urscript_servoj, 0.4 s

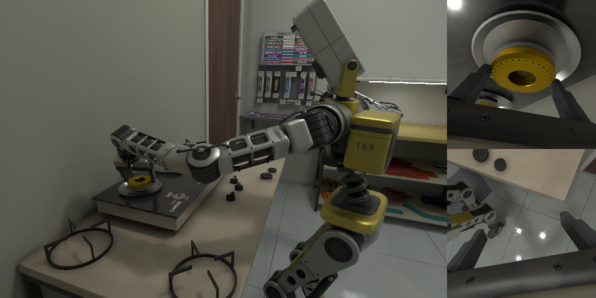R joints 115 115 -93 121 -69 93 -43, 275 -413 235, 28 38 -88, 81 -59 0, 110. L joints 62 51 -42 50 -96 84 -61, 572 437 119, 29 -36 -89, 78 63 0, 89. Torso joints 401. Base. Camera -187 874 517, 61 -73 -32, -77 -64 2
servoj([2.0111, 2.0142, -1.6173, 2.1118, -1.1959, 1.6227, -0.7485]) # right
rq_move(0) # right
servoj([1.0880, 0.8875, -0.7330, 0.8785, -1.6750, 1.4672, -1.0609]) # left
rq_move(49) # left
set_torso([0.401])
set_base([0.000, 0.000, 0.0000])

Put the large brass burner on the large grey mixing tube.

servoj([1.0881, 0.8867, -0.7333, 0.8768, -1.6751, 1.4666, -1.0620]) # left
rq_move(14) # left
set_base([0.000, 0.000, -0.0004])
